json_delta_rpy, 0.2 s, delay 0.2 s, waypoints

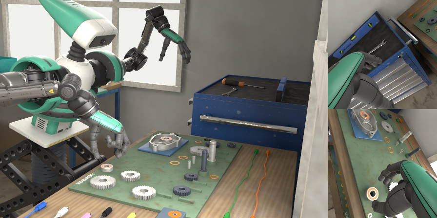R 454 -330 58, -1 0 -100, 71 71 0, 44, tips 15 17 124, 24 77 125, 7 76 125, -10 40 66, -21 39 59. L 379 330 266, 0 0 -100, -100 0 0, 96, tips 15 12 123, 21 -106 124, 4 -106 125, -13 -107 122, -28 -104 102. Base. Camera 963 -1169 422, -37 90 -23, 92 39 5

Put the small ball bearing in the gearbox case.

{"right": {"position": {"x": -0.9, "y": -0.5, "z": -9.2}, "rotation": {"roll": -0.3, "pitch": 0.2, "yaw": -0.4}, "thumb": {"thumb_x": -0.1, "thumb_y": 0.0, "thumb_z": 0.0}, "index": {"index_x": -0.1, "index_y": 0.8, "index_z": 0.5}, "middle": {"middle_x": 0.0, "middle_y": -0.2, "middle_z": 0.0}, "ring": {"ring_x": 0.0, "ring_y": -0.1, "ring_z": 0.0}, "little": {"little_x": 0.3, "little_y": -0.1, "little_z": 0.1}}, "left": {"position": {"x": 0.2, "y": -0.1, "z": -0.7}, "rotation": {"roll": 0.0, "pitch": 0.1, "yaw": 0.0}}, "base": {"forward": 0.1, "left": 0.4, "turn_left": 0.0}}
